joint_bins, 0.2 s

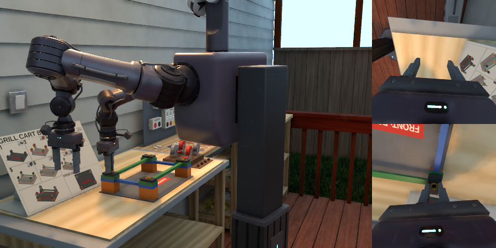R joints 92 -7 -116 52 -69 17 123, 560 32 106, 0 0 -100, -48 88 0, 21. L joints 122 59 -130 111 -73 11 61, 444 302 195, 0 0 -100, 97 22 0, 70. Torso joints 798. Base. Camera -647 1011 564, 63 -76 -18, -77 -63 0

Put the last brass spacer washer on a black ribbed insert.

128 128 128 127 128 128 127 83 128 128 128 128 128 128 128 163 128 128 128 128
